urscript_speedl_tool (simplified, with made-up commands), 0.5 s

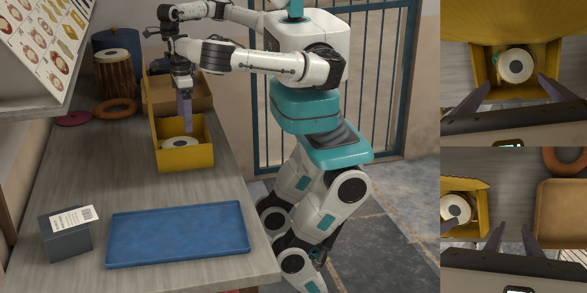R -207 630 1764, 1 100 0, -3 0 100, 44. L -162 678 1516, -4 100 0, -24 -1 97, 128. Base. Camera 803, -3 46 89, 100 6 0

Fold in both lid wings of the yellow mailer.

right: speedl(in_tool([0.003, -0.055, -0.086, 0.01, 0.00, 1.08]), a=5)
right: rq_move(168)
left: speedl(in_tool([0.028, -0.114, -0.141, 0.03, -0.03, -1.14]), a=5)
left: rq_move(0)
set_base([0.000, 0.000, 0.000])
